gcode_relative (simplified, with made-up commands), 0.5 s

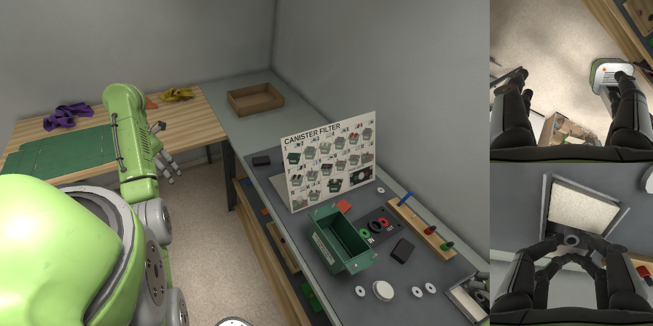R 543 -507 848, 27 -10 -96, 36 93 0, 18, tips 18 -17 147, 18 18 147, -18 6 146, -18 -6 146. L 383 507 1020, 0 0 -100, 0 -100 0, 126, tips 18 74 147, 18 -74 147, -18 -74 147, -18 74 147. Base. Camera 103 36 1558, 60 31 -74, 46 -89 0

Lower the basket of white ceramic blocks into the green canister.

T1 G91 G1 X-0.4 Y-0.2 Z43.6 A0.0 B0.0 C0.0 S1.7
T1 M100 (thumb) 0.0 7.1 -3.0
T1 M100 (index) 0.0 -9.3 -4.9
T1 M100 (middle) 0.0 -9.3 -6.1
T1 M100 (ring) 0.0 9.1 -6.1
